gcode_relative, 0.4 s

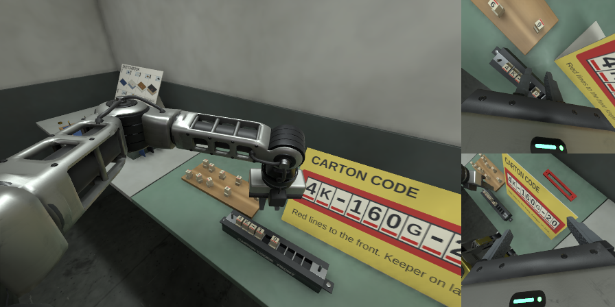R 447 -291 314, 40 47 -79, 77 -64 0, 110. L 455 115 100, 23 10 -97, 44 -90 1, 27. Base. Head 29 34. Camera 118 42 476, 73 40 -55, 48 -88 0

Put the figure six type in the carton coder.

T2 G91 G1 X61.9 Y45.2 Z-3.5 A-5.0 B8.9 C34.5 S27.1
